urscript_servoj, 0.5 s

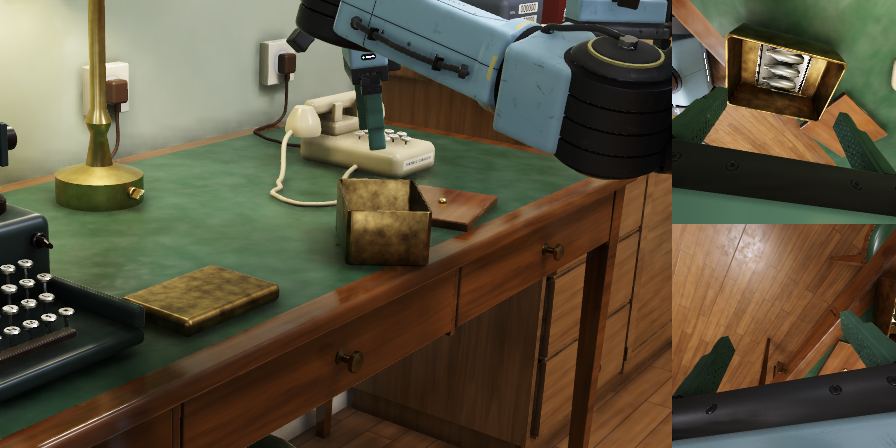R joints 106 0 -88 68 -76 98 -111, 460 58 234, 0 0 -100, 0 100 0, 110. L joints 104 39 -107 57 112 -88 -78, 575 330 162, -1 -15 -99, 100 -7 0, 110. Torso joints 167. Camera -849 618 479, 94 -16 -30, -16 -99 4
servoj([1.8447, -0.0078, -1.5280, 1.1797, -1.3306, 1.7112, -1.9320]) # right
rq_move(0) # right
servoj([1.8192, 0.6742, -1.8677, 0.9927, 1.9565, -1.5290, -1.3575]) # left
rq_move(0) # left
set_torso([0.167])

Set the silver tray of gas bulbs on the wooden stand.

servoj([1.8425, -0.0078, -1.5295, 1.1805, -1.3320, 1.7091, -1.9319]) # right
servoj([1.7754, 0.6928, -1.8369, 0.9812, 1.9940, -1.5058, -1.3895]) # left
rq_move(5) # left
